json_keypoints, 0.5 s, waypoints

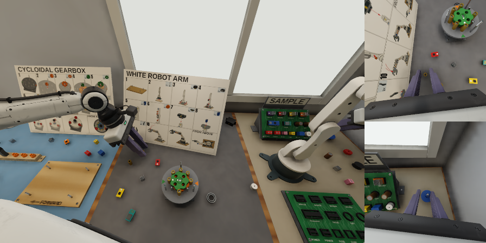R 734 -472 79, 59 3 -81, 5 -100 0, 33. L 405 274 32, 10 -32 -94, -95 -30 1, 28. Base. Head 18 44. Camera 149 25 494, 69 22 -69, 31 -95 0
{"right": {"points": [663.0, -475.4, 176.5, 732.3, -446.0, 79.4, 734.7, -498.5, 79.5]}, "left": {"points": [393.5, 313.0, 144.6, 382.4, 266.8, 31.8, 428.1, 281.3, 31.5]}, "base": [0.0, 0.0, 0.000], "head": [0.313, 0.760]}

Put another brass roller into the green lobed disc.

{"right": {"points": [662.9, -475.3, 176.3, 732.2, -445.9, 79.2, 734.6, -498.4, 79.2]}, "left": {"points": [393.7, 312.9, 144.4, 396.1, 271.1, 31.5, 415.1, 277.1, 31.4]}, "base": [-0.1, 0.0, 0.000], "head": [0.311, 0.760]}
